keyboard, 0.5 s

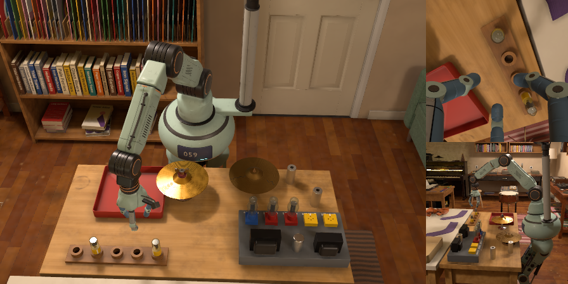R -250 1170 916, 1 100 1, -85 1 -53, 52, tips 0 -34 147, 29 17 146, -29 17 147. Base. Camera 1348, 0 67 74, 100 0 0

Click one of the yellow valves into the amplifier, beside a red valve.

> a122 f27 s22 e25 x1
